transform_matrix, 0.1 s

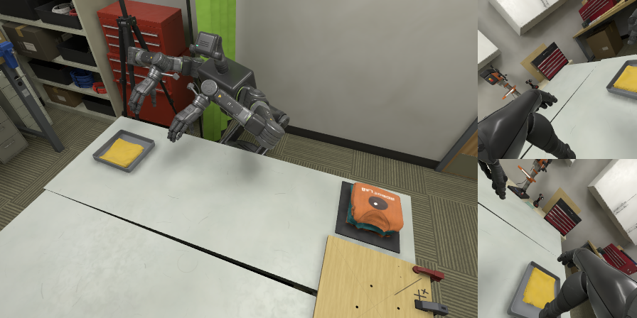R 539 -62 243, 31 0 -95, 92 26 30, 96, tips 15 -11 124, 21 104 125, 4 104 126, -13 105 122, -28 103 103. L 529 199 243, 31 0 -95, -95 0 -31, 96, tips 15 11 123, 21 -104 125, 4 -104 125, -13 -105 122, -28 -100 104. Base. Camera 989 974 1026, -50 -47 -73, -71 71 2
right matrix: -0.244 0.919 0.308 0.539 0.966 0.257 -0.001 -0.062 -0.080 0.298 -0.951 0.243; gripper: 0.096; thumb: 0.015 -0.011 0.124; index: 0.021 0.104 0.125; middle: 0.004 0.104 0.126; ring: -0.013 0.105 0.122; little: -0.028 0.103 0.103
left matrix: -0.003 -0.951 0.309 0.529 -1.000 0.004 0.001 0.199 -0.002 -0.309 -0.951 0.243; gripper: 0.096; thumb: 0.015 0.011 0.123; index: 0.021 -0.104 0.125; middle: 0.004 -0.104 0.125; ring: -0.013 -0.105 0.122; little: -0.028 -0.100 0.104
base: 0.000 0.000 0.000

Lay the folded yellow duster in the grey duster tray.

done
